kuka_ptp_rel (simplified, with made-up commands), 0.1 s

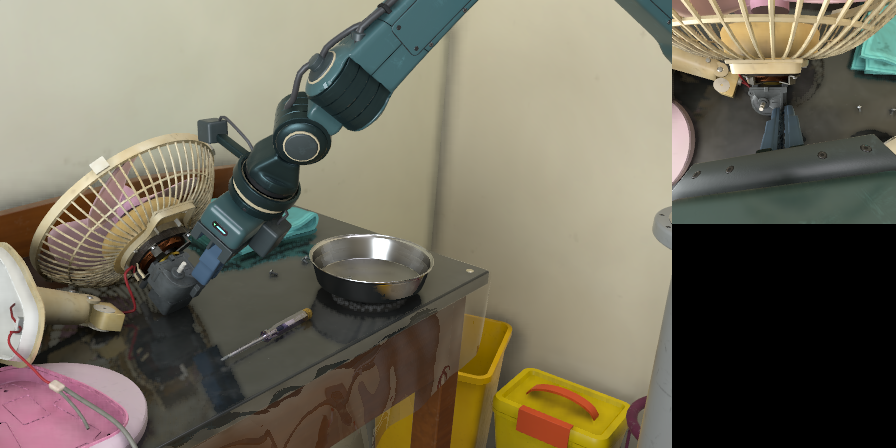R joints -14 51 91 28 14 29, 601 17 56, 44 -37 -82, -50 -86 12, 5. Camera 536 856 426, -8 -93 -35, -100 7 4

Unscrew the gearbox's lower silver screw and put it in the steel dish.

PTP_REL {A1 0.07, A2 -0.02, A3 0.06, A4 -0.08, A5 -0.14, A6 -10.35}
GRIP(0.0)
